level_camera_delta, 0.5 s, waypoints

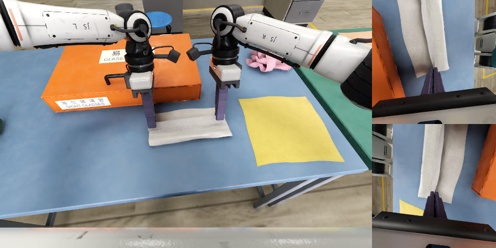R 106 433 337, 4 94 -32, -12 33 94, 2. L -104 433 308, 4 94 -33, 12 -33 -94, 2. Base. Head 0 55. Camera 462, 0 82 57, 100 0 0

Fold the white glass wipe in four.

R499506506499500500498 L500507505499500499498 B500500500
